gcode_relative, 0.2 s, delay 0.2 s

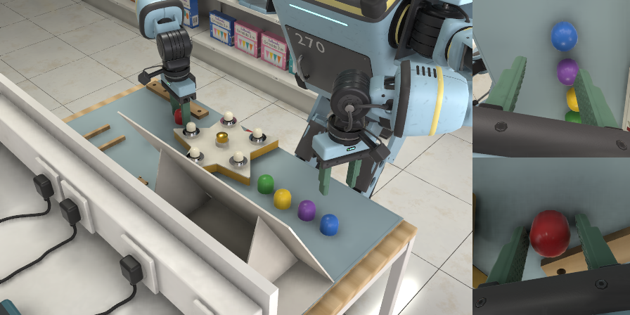R 409 -238 25, 0 1 -100, -23 -97 -1, 50. L 432 283 118, 0 0 -100, 92 -39 1, 51. Base. Camera 1117 694 809, -55 -56 -62, -71 71 -1

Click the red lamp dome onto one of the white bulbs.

T1 G91 G1 X0.0 Y0.1 Z-0.4 A0.0 B0.0 C0.0 S24.0
